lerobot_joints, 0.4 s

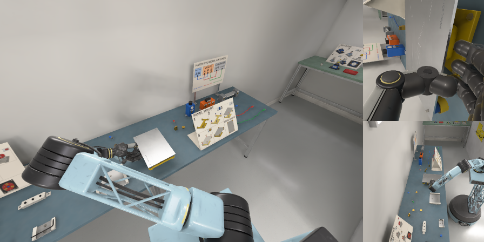R joints -56 65 -28 90 -33 68 -41, 680 188 123, 16 -89 -42, -8 41 -91, 5, tips 0 26 131, 30 53 180, 0 54 178, -30 54 179. Torso joints 629. Base. Camera 16 170 927, 68 -30 -67, -40 -92 0
{"j1.pos": -56.4, "j2.pos": 64.8, "j3.pos": -28.2, "j4.pos": 89.7, "j5.pos": -33.1, "j6.pos": 67.7, "j7.pos": -41.3, "grip.pos": 3, "thumb_x.pos": 0.0, "thumb_y.pos": 26.2, "thumb_z.pos": 130.6, "index_x.pos": 30.3, "index_y.pos": 52.6, "index_z.pos": 180.0, "middle_x.pos": 0.0, "middle_y.pos": 54.1, "middle_z.pos": 178.3, "ring_x.pos": -30.3, "ring_y.pos": 53.5, "ring_z.pos": 178.8, "t1.pos": 629.3, "forward.pos": 0.0, "left.pos": 0.0, "turn_left.pos": 0.0}

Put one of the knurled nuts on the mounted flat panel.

{"j1.pos": -55.7, "j2.pos": 57.6, "j3.pos": -25.8, "j4.pos": 90.5, "j5.pos": -29.2, "j6.pos": 66.2, "j7.pos": -44.9, "grip.pos": 5, "thumb_x.pos": 0.0, "thumb_y.pos": 22.9, "thumb_z.pos": 138.0, "index_x.pos": 30.3, "index_y.pos": 53.6, "index_z.pos": 179.0, "middle_x.pos": 0.0, "middle_y.pos": 54.0, "middle_z.pos": 178.5, "ring_x.pos": -30.3, "ring_y.pos": 54.5, "ring_z.pos": 177.8, "t1.pos": 629.8, "forward.pos": -0.1, "left.pos": 0.0, "turn_left.pos": 0.0}
